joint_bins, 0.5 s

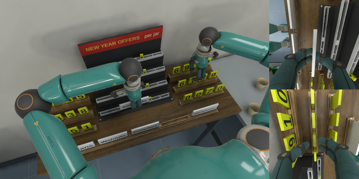R joints 99 84 -62 107 -81 93 48, 490 -300 113, -1 0 -100, -100 1 1, 23, tips 0 -21 145, 12 19 147, -12 19 147. L joints 122 52 -70 117 -79 91 92, 413 36 162, 8 -4 -100, 100 -2 8, 3, tips 0 10 145, 12 -9 147, -12 -9 147. Torso joints 388. Base. Camera 56 124 803, 54 -14 -83, -31 -95 -4

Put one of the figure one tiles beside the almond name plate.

128 128 128 128 128 128 128 46 128 128 128 128 128 128 128 128 128 95 176 122 145 104 109 91 0 128 128 128 128 128 128 128 128 128 128 128 128 128
